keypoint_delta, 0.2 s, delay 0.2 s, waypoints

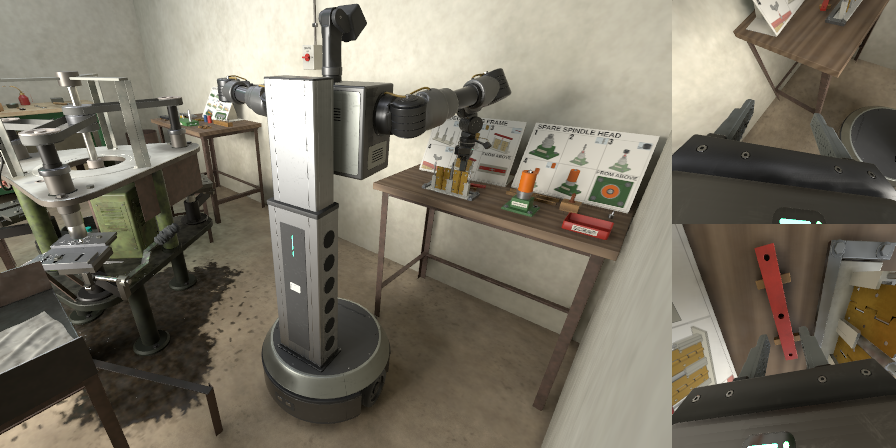R 562 463 1461, 0 100 0, -47 0 -88, 42. L -24 327 1691, 77 63 4, -25 36 -90, 79. Base. Camera 1330, 0 44 90, 100 0 0

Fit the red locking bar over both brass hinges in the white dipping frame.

R511499494 L500500500500499500500501500 B500500500
